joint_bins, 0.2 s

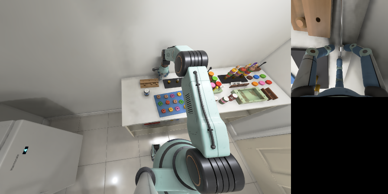R joints -5 64 59 0 49 21, 663 61 19, 6 1 -100, 96 -27 5, 37, tips 0 -23 147, 19 11 146, -31 17 146. Torso joints 316. Base. Camera 35 211 731, 49 0 -87, 1 -100 0

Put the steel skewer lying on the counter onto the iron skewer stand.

128 129 126 127 132 132 68 128 128 128 128 128 128 128 128 128 128 128 128 128
